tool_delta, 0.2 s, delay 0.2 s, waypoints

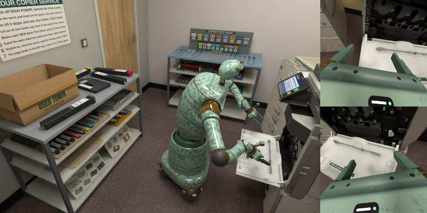R 689 965 975, 80 59 11, 14 0 -99, 110. L 855 962 1388, 71 58 -40, -49 0 -87, 110. Base. Camera 1629, 0 50 86, 100 0 0

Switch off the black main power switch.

R500500500499501499500 L500500500500500500500 B509507491
